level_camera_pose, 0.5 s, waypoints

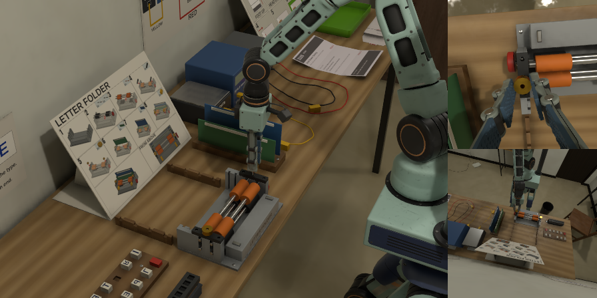R 77 1024 1373, 0 100 0, -28 0 -96, 24. Base. Camera 1150, 0 58 81, 100 0 0
R519756593500600500472500404024 B500500500

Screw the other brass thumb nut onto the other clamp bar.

R519760593500600500472500404000
